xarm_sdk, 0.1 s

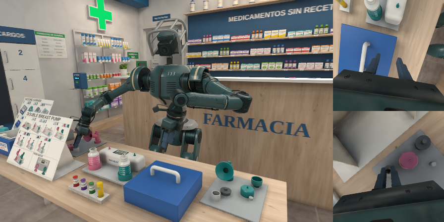R 458 -421 55, 40 -19 -90, -44 -90 0, 14. L 454 219 186, 2 -26 -96, -100 -1 -1, 46. Base. Camera 1165 629 522, -84 -49 -23, -50 87 -2
right.set_servo_cartesian([458.1, -421.4, 55.1, -179.7, -26.2, -26.0])
right.set_gripper_position(104)
left.set_servo_cartesian([454.2, 218.5, 185.7, -179.1, -15.3, -89.9])
left.set_gripper_position(352)
base.move(0.0, 0.0, 0.0)

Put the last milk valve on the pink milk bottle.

right.set_servo_cartesian([458.0, -422.0, 54.3, -179.8, -26.3, -26.0])
right.set_gripper_position(0)
left.set_servo_cartesian([427.2, 271.6, 179.1, -179.4, -11.9, -109.8])
base.move(-0.2, 0.1, 0.0)
